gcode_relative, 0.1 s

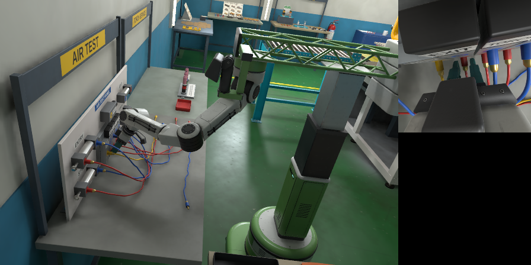R 912 57 94, 50 1 -87, 1 -100 0, 26. Base. Camera 545 1331 953, -2 -87 -49, -99 -4 12

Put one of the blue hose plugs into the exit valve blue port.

G91 G1 X-4.2 Y1.6 Z9.1 A0.0 B0.0 C1.0 S25.7
